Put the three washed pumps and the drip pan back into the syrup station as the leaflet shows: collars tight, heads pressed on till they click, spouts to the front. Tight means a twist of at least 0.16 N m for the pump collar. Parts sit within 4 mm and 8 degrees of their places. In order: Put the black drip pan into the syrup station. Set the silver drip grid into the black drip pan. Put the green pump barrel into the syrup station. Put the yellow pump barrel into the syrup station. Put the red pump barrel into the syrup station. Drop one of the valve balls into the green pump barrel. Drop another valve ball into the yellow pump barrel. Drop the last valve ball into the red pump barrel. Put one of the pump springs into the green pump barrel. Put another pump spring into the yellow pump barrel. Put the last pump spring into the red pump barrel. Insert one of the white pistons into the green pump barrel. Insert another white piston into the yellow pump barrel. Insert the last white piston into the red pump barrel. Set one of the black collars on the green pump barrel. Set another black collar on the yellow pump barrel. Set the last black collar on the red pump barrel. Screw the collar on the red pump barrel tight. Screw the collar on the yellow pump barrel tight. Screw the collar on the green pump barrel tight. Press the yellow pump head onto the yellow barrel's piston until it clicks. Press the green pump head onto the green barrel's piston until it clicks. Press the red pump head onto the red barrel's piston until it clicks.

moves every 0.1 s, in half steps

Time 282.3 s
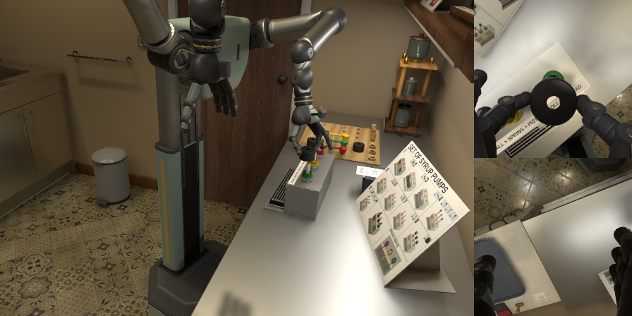C526 R483580455500600501558499581126t500425645i523574647m500574647r477574647e428501507 L563635537515594470411500455046t500533645i523422645m500470646r477422645e586542619

L508504483
L503510494
L500516502
L501524504
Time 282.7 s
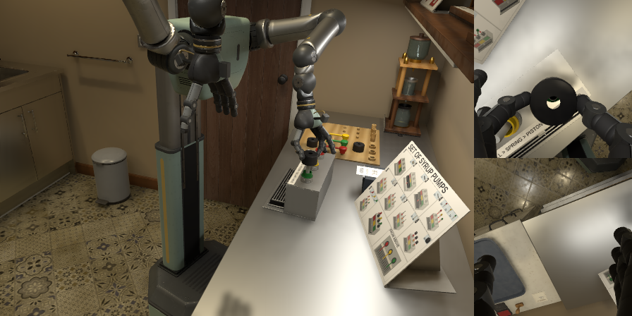C526 R483580455500600501558499581126t500425645i523574647m500574647r477574647e428501507 L564638534515594470411500455046t500533645i523422645m500470646r477422645e586544617

L500530502
L498530502
L499524504
L499512504
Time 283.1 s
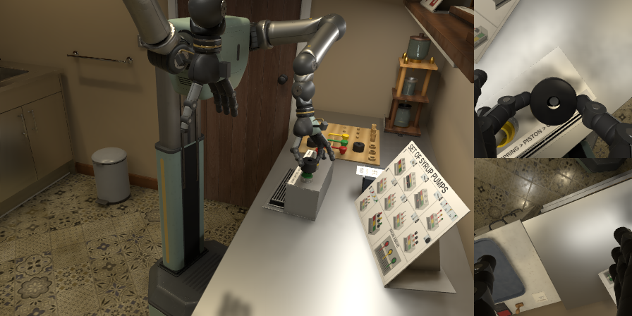C526 R483580455500600501558499581126t500425645i523574647m500574647r477574647e428501507 L564644534515594469411500455046t500533645i523422645m500470646r477422645e586548616

hold
hold
hold
hold
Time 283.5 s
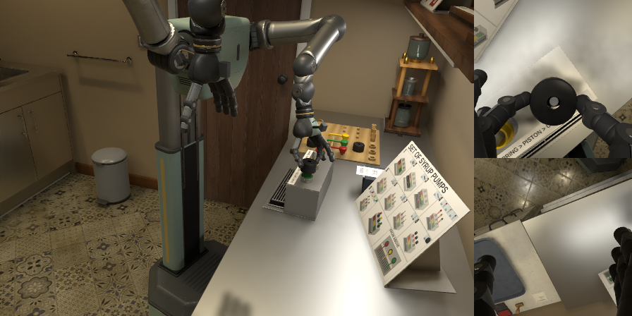C526 R483580455500600501558499581126t500425645i523574647m500574647r477574647e428501507 L564645534515594469411500455046t500533645i523422645m500470646r477422645e586549616

L500504502
L500508502
L498510502
L499510504
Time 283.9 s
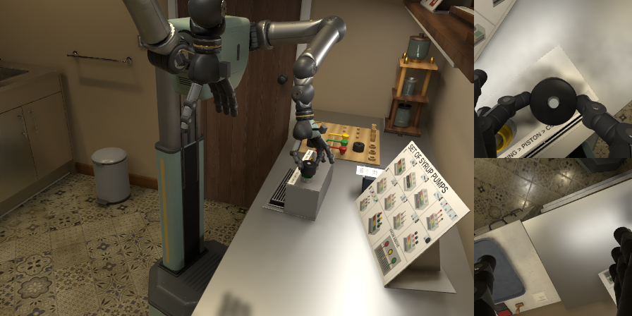C526 R483580455500600501558499581126t500425645i523574647m500574647r477574647e428501507 L564647534515594469411500455046t500533645i523422645m500470646r477422645e586550615

L501510504
L500508502
L498508502
L499510504
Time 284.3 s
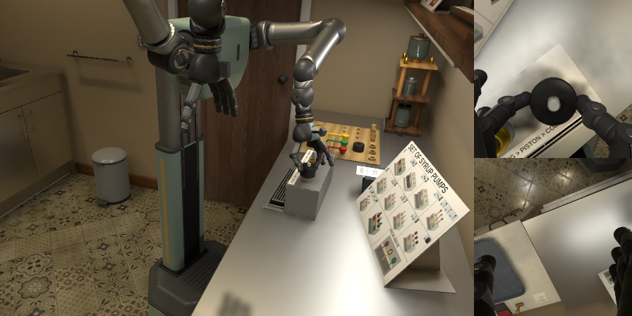C526 R483580455500600501558499581126t500425645i523574647m500574647r477574647e428501507 L564649534515594469411500455046t500533645i523422645m500470646r477422645e586551615

L501510504
L500510502
L500510502
L499508504
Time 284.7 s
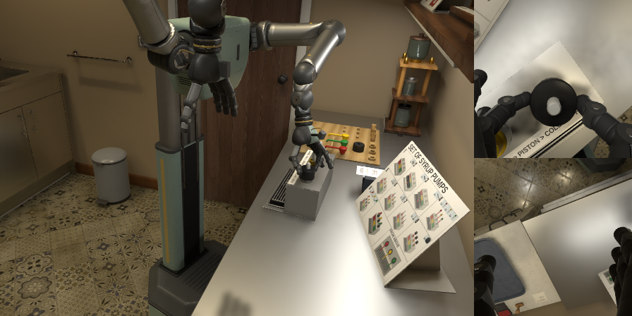C526 R483579455500600501558499581126t500425645i523574647m500574647r477574647e428501507 L564651534515594469411500455046t500533645i523422645m500470646r477422645e586553614

L500496502
L502496502
hold
hold
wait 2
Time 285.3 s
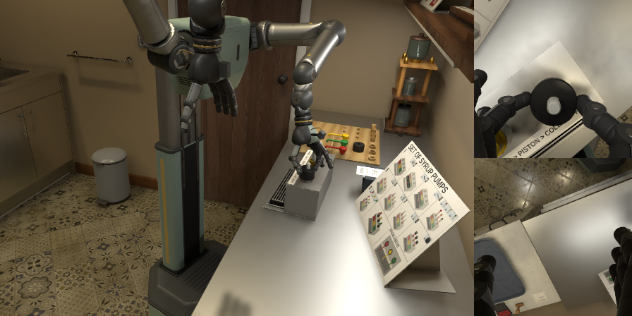C526 R483580455500600501558499581126t500425645i523574647m500574647r477574647e428501507 L564651534515594470411500455046t500533645i523422645m500470646r477422645e586553614

Lt500490498m500513498
L503496504t500497500m500504500
L503494504t500501500m500499500
hold
L502494502m500499500
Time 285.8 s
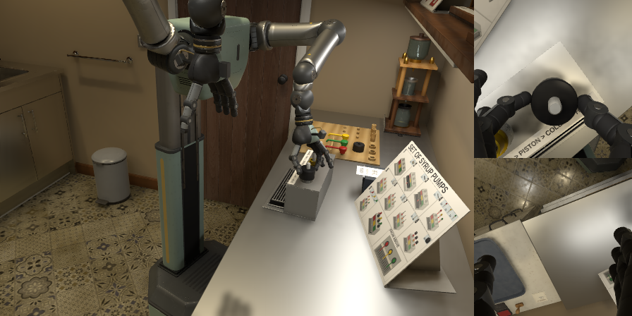C526 R483580455500600501558499581126t500425645i523574647m500574647r477574647e428501507 L564651534515594470411500455050t500536645i523422645m500468646r477422645e586553615

Lt500500499m500499500
Lt500502500m500497500
Lt500506500i500491495m500493500r500491495
Lt500506500i500486492r500486492
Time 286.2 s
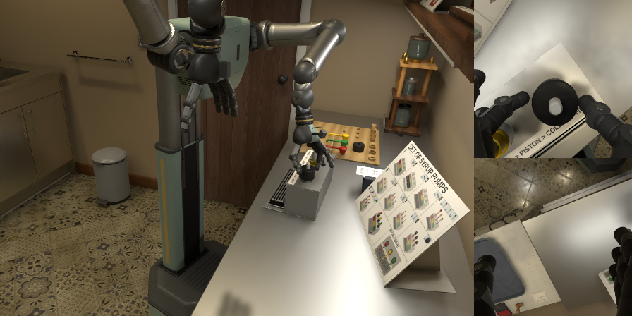C526 R483580455500600501558499581126t500425645i523574647m500574647r477574647e428501507 L565650534515594469411500455057t500539645i523418643m500464646r477418643e586552615

Lt500504500i500482490r500482490
Lt500501500i500485491r500485491
Li500490493r500490493
L496498503i500494495r500494495
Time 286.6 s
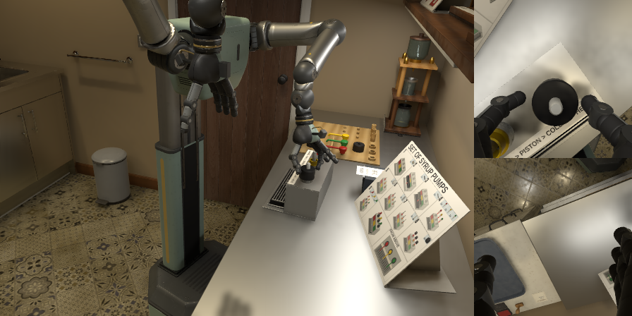C526 R483580455500600501558499581126t500425645i523574647m500574647r477574647e428501507 L564650534515594469411500455062t500541645i523401632m500462646r477401632e586552615

hold
hold
hold
L499476504i500499499r500499499
L501454504t500501500m500498500
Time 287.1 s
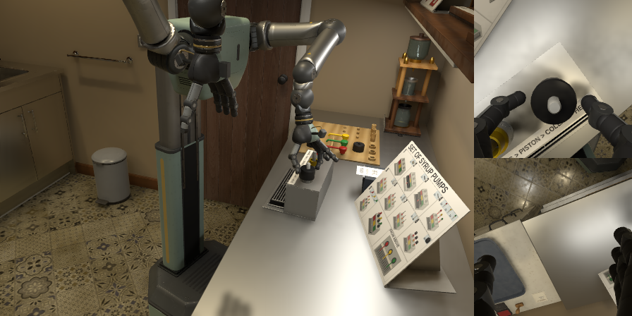C526 R483580455500600501558499581126t500425645i523574647m500574647r477574647e428501507 L564649534515594469411500455062t500541645i523398630m500462646r477398630e586551615

L503434508500496500500m500497500
L506428517500494500500
L519434536500492500500t500501500
L536450556500488500500
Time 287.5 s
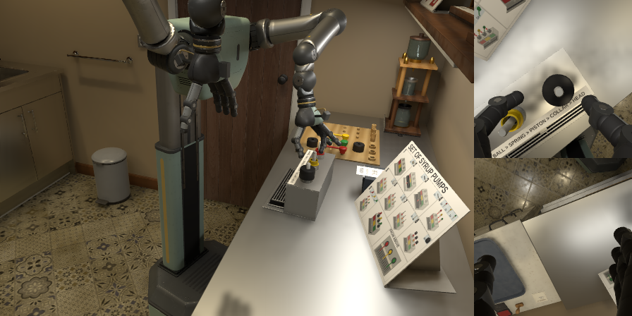C526 R483580454500600501558499581126t500425645i523574647m500574647r477574647e428501507 L566635537517594470413500452065t500542645i523399630m500459646r477399630e587543620

L551470576500486500500
L556486589500486500500
L559500593500486500500
L561508593500486500500e524504590
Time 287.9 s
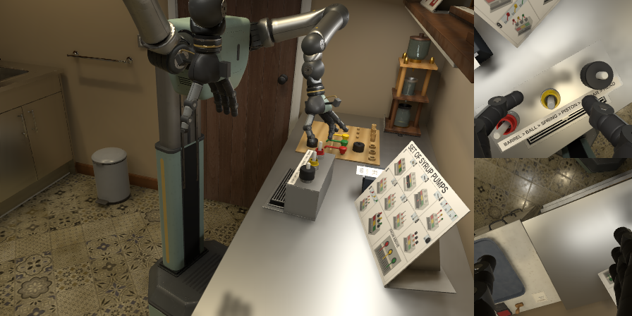C526 R484579455500600501558499581126t500425645i523574647m500574647r477574647e428501507 L578631555520594471418500442065t500542645i523399630m500459646r477399630e594541639

L559516593502486500500
L557518591502486500500
L556520589500486500500
L556522589500486500500
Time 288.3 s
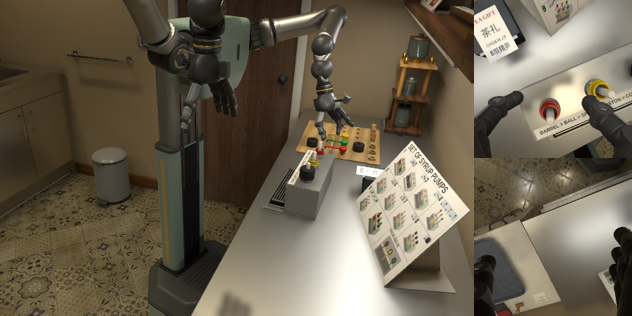C526 R483580455500600501558499581126t500425645i523574647m500574647r477574647e428501507 L591635575523594474425500434065t500542645i523399630m500459646r477399630e597544659

L559522591500486500500
L557522591500486500500e494524588
L559524591500484500500e488522588
L556522589500486500500e483526583
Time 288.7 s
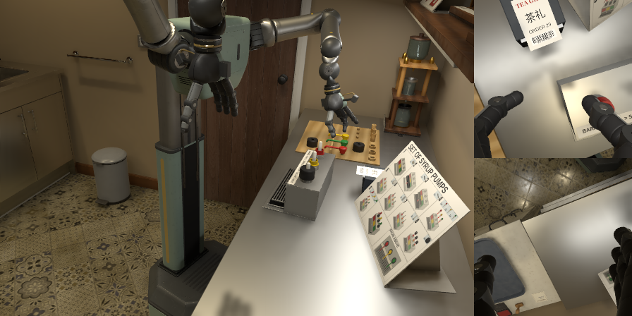C526 R484579455500600501558499581126t500425645i523574647m500574647r477574647e428501507 L604640594525594476433499426065t500542645i523399630m500459646r477399630e596549680

L558522589500486498500e477526586
L558522587500486498500
L558522589500484500500
L556520587500484500500
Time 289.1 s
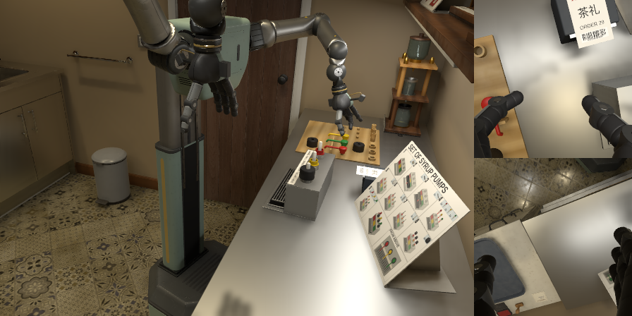C526 R484579455500600501558499581126t500425645i523574647m500574647r477574647e428501507 L617645614528594479441499419065t500542645i523399630m500459646r477399630e590556699

L556522587500486500500
L556524589502486500500
L556526587502486498500
L556528587500486498500
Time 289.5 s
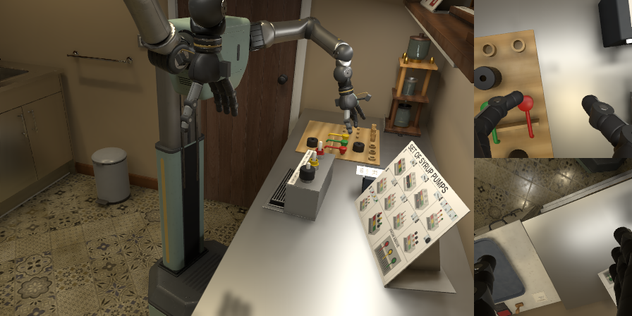C526 R484579455500600501558499581126t500425645i523574647m500574647r477574647e428501507 L630651633530594483450500413065t500542645i523399630m500459646r477399630e583562712

L554532586500486500500e474512532
L553538582500486500500e483508521
L553546578500486498500
L548556574500484498500
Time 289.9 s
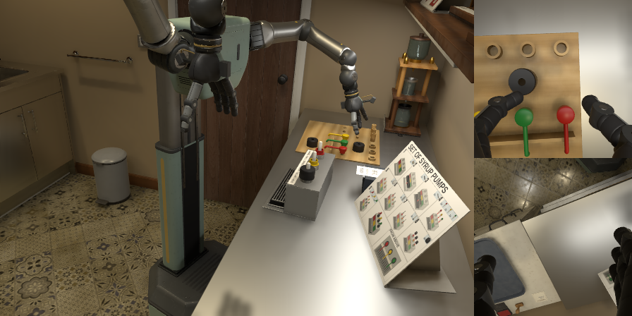C526 R484579455500600501558499581126t500425645i523574647m500574647r477574647e428501507 L642660652531594486460499409065t500542645i523399630m500459646r477399630e578565717

L536562558500486498500
L526566543500488500500
L513558524500492500500
L503542508500494498500
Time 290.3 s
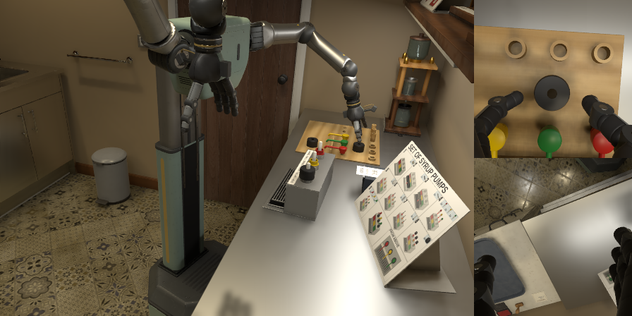C526 R484579455500600501558500581126t500425645i523574647m500574647r477574647e428501507 L648674662532594488468499405065t500542645i523399630m500459646r477399630e580567715

L498522502
hold
hold
hold
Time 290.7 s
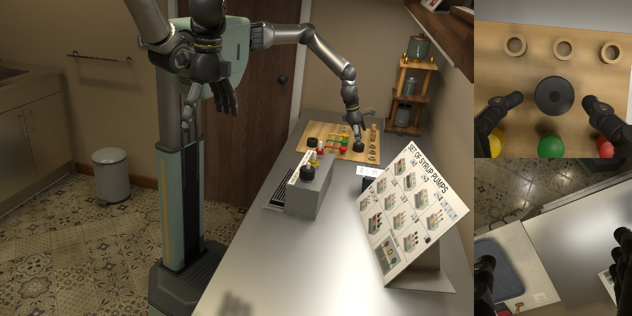C526 R484579455500600501558500581126t500425645i523574647m500574647r477574647e428501507 L648677662533594489469499405065t500542645i523399630m500459646r477399630e580568715

hold
hold
L497498496
L497496496
L498496498
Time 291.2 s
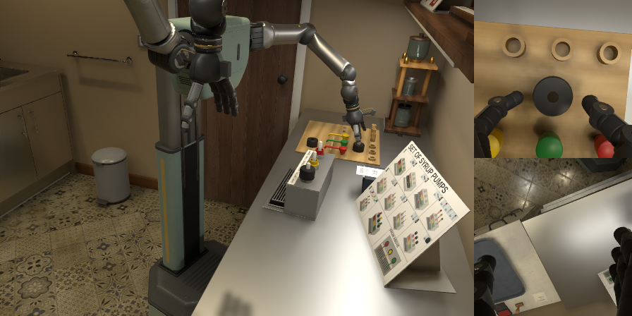C526 R484579455500600501558500581126t500425645i523574647m500574647r477574647e428501507 L648677662533594489469499405065t500542645i523399630m500459646r477399630e580568714

hold
hold
L498512500t500497500m500504500
L498524500t500493500m500507500
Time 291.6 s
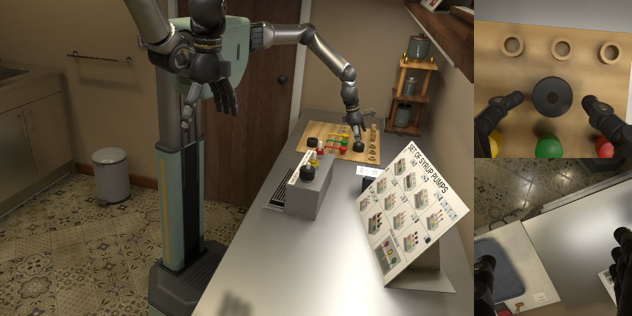C526 R484579455500600501558500581126t500425645i523574647m500574647r477574647e428501507 L648679661533594489469499405063t500541645i523399630m500461646r477399630e581568714

L498526500t500490500m500510500
L498524500t500488500m500511500
L498514500t500498500i500499499m500504500r500499499
Lt500494499i500501501m500509499r500501500
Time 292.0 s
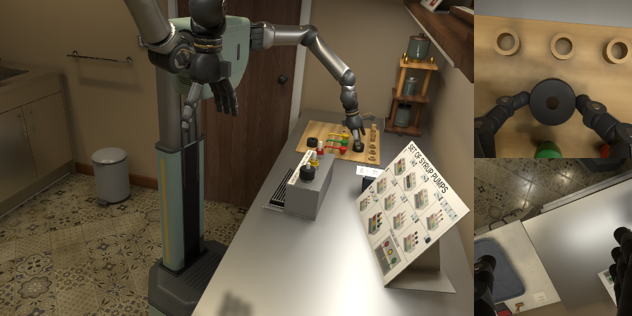C526 R484579455500600501558500581126t500425645i523574647m500574647r477574647e428501507 L649683661533594489469499405049t500534645i523399631m500467647r477399631e582569712

L496500503502500500500t500490498i500504503m500517496r500504503
Lt500487497i500507505m500520495r500506505
Lt500485497i500507505m500521495r500506504
Li500507505r500504503
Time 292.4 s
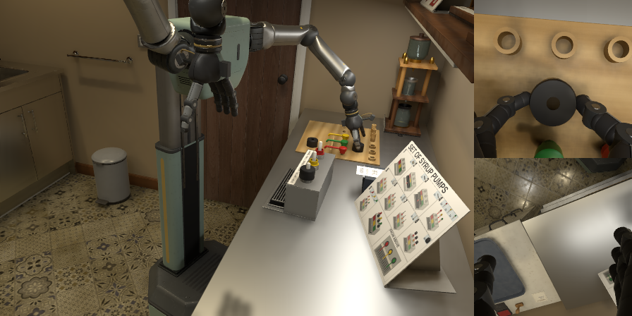C526 R484579455500600501558500581126t500425645i523574647m500574647r477574647e428501507 L648683661533594490469500405046t500533645i523406636m500469646r477409638e583569712

Lt500486497i500507504r500503502
Li500507504
L498496500i500507504r500501500
L498478500i500507504
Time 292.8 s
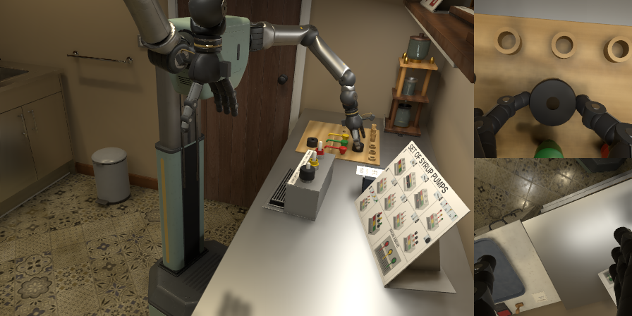C526 R484579455500600501558500581126t500425645i523574647m500574647r477574647e428501507 L648683661533594490469500405046t500533645i523414641m500469646r477414642e582569712

L498456498500502500500
L489436491500506500500i500507503m500521494
L477426479500510500500
L458428461500514500500
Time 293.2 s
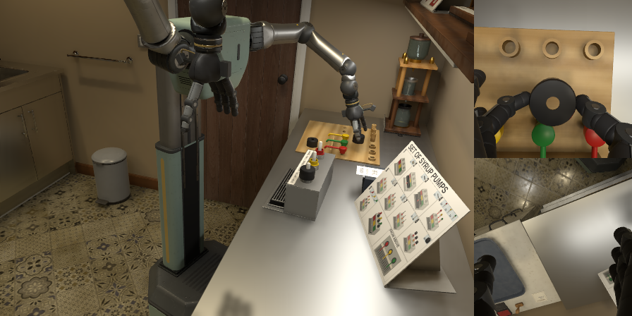C526 R484579455500600501558500581126t500425645i523574647m500574647r477574647e428501507 L645669658532594488464500407046t500533645i523422644m500469646r477416643e579567717

L444434443500516500500
L434442432500518500500
L430452431500518502500
L428456429500518502500
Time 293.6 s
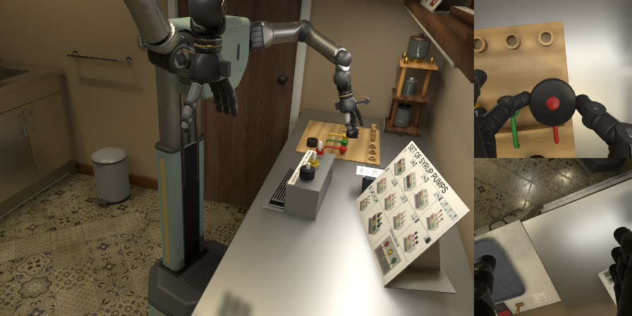C526 R484579455500600501558500581126t500425645i523574647m500574647r477574647e428501507 L631657643530594483452500412046t500533645i523422644m500469646r477416643e577565718

L428458427500518500500
L428460429500516500500
L428460429500516502500e527476462
L428460429498518502500
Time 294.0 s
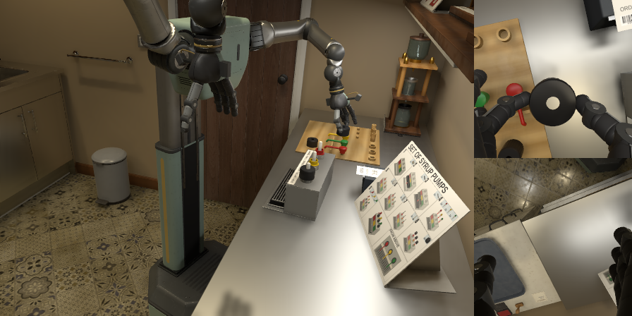C526 R484580455500600501558500581126t500425645i523574647m500574647r477574647e428501507 L616649627528594480441500419046t500533645i523422644m500469646r477416643e582562713

L428458429500518500500
L428460429500518500500
L428460429500518502500
L428460429500518502500e534464425
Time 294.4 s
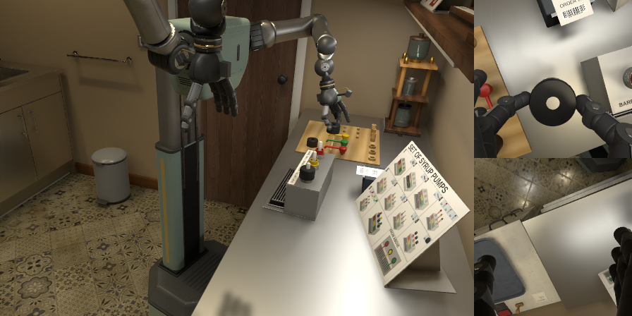C526 R484579455500600501558500581126t500425645i523574647m500574647r477574647e429501507 L600640611525594476431500428046t500533645i523422644m500469646r477416643e589557701

L428460427500518500500e531454419
L430462429500516500500
L428462427500516502500
L429466425500518502500
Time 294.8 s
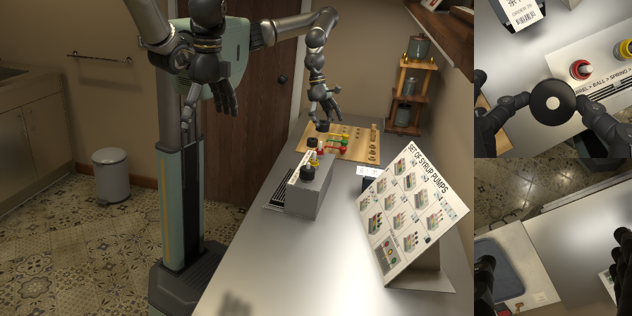C526 R484580455500600501558500581126t500425645i523574647m500574647r477574647e428501507 L585632595521594474422500437046t500533645i523422644m500469646r477416643e595547682

L431470423498518500500
L436480418498518500500
L440488415500518500500e499476391
L453506420500516500500e497490402
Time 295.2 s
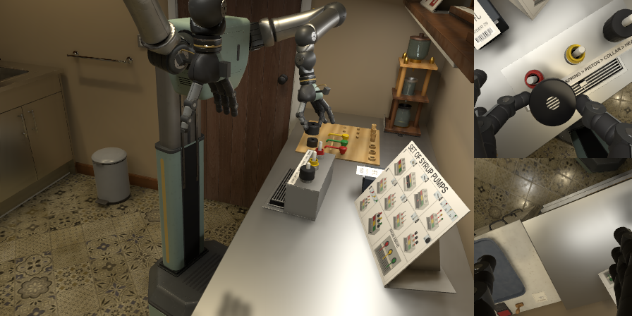C526 R483579455500600501558500581126t500425645i523574647m500574647r477574647e428501507 L572628576518594471414501448046t500533645i523422644m500469646r477417643e596541658

L468520428498514500500e497508422
L487528449498510502500e499520450
L500528470498508500500
L505516489
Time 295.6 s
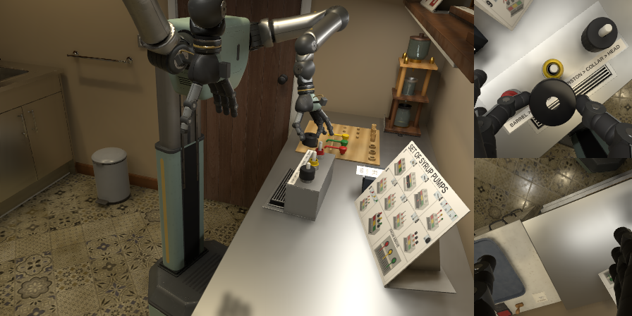C526 R483580454500600501558499581126t500425645i523574647m500574647r477574647e428501507 L569634565516594470411500455046t500533645i523422644m500469646r477417643e596543645

hold
L501498504
hold
hold
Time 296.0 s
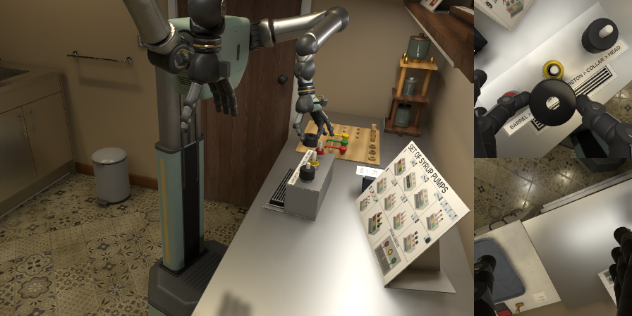C526 R483580455500600501558499581126t500425645i523574647m500574647r477574647e428501507 L569634565516594469411500455046t500533645i523422644m500469646r477417643e596544645

hold
L501500506
hold
hold
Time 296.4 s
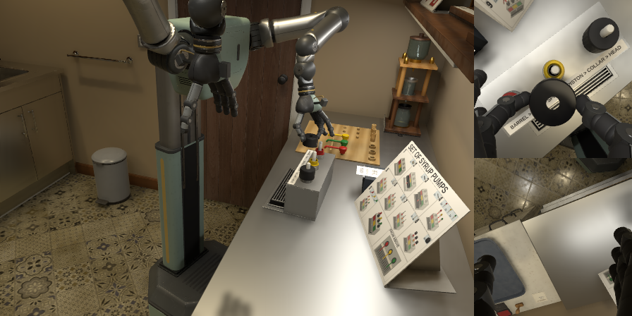C526 R483580455500600501558499581126t500425645i523574647m500574647r477574647e428501507 L570635565516594469411500455046t500533645i523422644m500469646r477417643e596544646

L499498504
hold
hold
L503500496
L508500485
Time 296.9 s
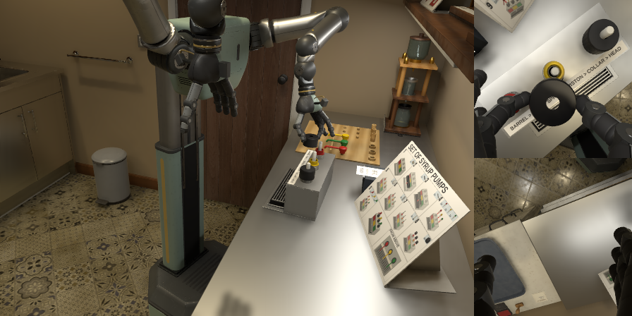C526 R483580455500600501558499581126t500425645i523574647m500574647r477574647e428501507 L570635564516594469411500455046t500533645i523422644m500469646r477417643e596544645

L511500476
L514502470
L512504472
L509506481
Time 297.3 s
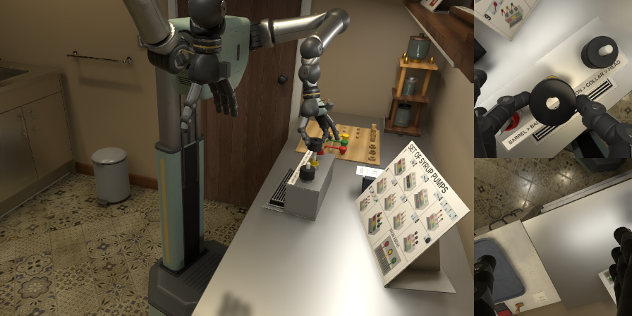C526 R483580454500600501558499581126t500425645i523574647m500574647r477574647e428501507 L573636558516594469411500455046t500533645i523422644m500469646r477417643e596545641

L505510491
L500516500
L499524504
L499532504
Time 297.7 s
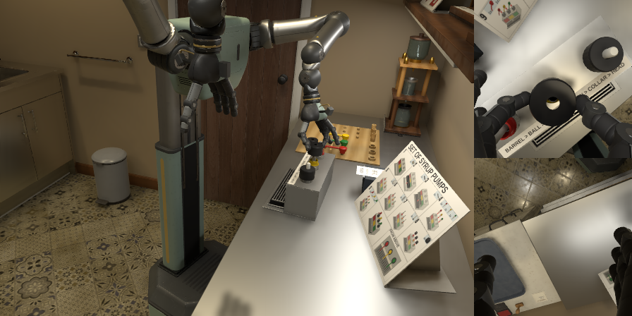C526 R483580455500600501558499581126t500425645i523574647m500574647r477574647e428501507 L573640557516594469411500455046t500533645i523422644m500469646r477417643e596548640

L501530504
L500522502
L499512504
L499502504
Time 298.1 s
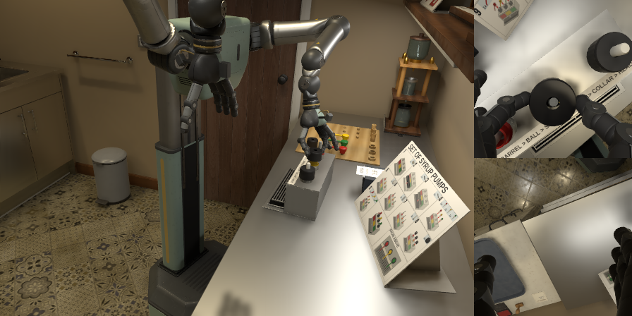C526 R483580455500600501558499581126t500425645i523574647m500574647r477574647e428501507 L573645557516594469411500455046t500533645i523422644m500469646r477417643e596551639

hold
hold
hold
L500504502
L498508502
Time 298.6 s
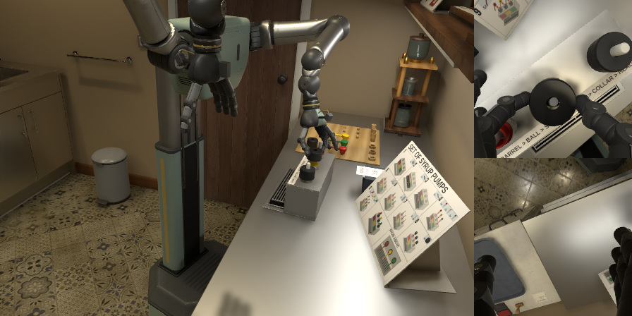C526 R483580455500600501558499581126t500425645i523574647m500574647r477574647e428501507 L574645557516594469411500455046t500533645i523422644m500469646r477417643e596551639

L498510502
L498510502
L499510504
L499510504
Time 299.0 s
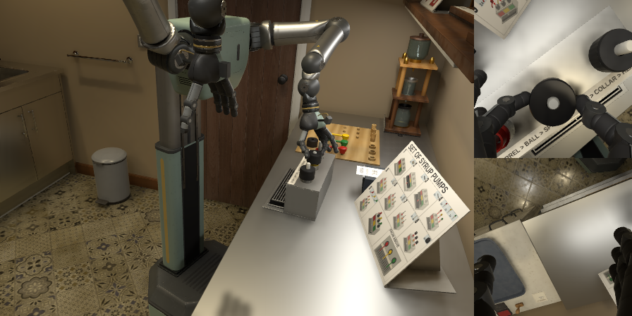C526 R483580455500600501558499581126t500425645i523574647m500574647r477574647e428501507 L573648557516594469411500455046t500533645i523422644m500469646r477417643e596553638

L500510502
L500510502
L498510502
L499508504
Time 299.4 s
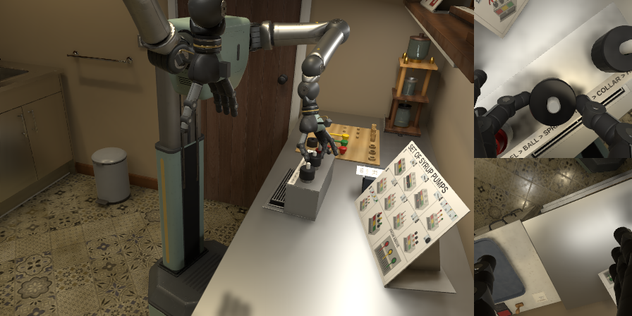C526 R483580455500600501558499581126t500425645i523574647m500574647r477574647e428501507 L573650557516594469411500455046t500533645i523422644m500469646r477417643e597555638

L501508504
L501510504
L498508502
L498498502
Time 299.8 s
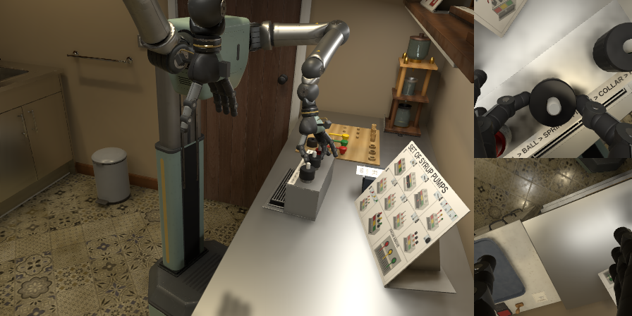C526 R483579455500600501558499581126t500425645i523574647m500574647r477574647e428501507 L573651557516594469411500455046t500533645i523422644m500469646r477417643e597556638

hold
hold
hold
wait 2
L500498502t500493499m500512498r500497498
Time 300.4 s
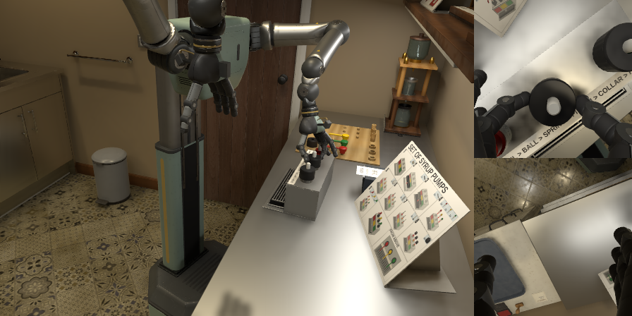C526 R483580455500600501558499581126t500425645i523574647m500574647r477574647e428501507 L573651557516594469411500455046t500533645i523422644m500469646r477417643e597556638

L500496502t500499500m500501500r500499500
Lt500501500m500499500
L500496502
Lt500501500
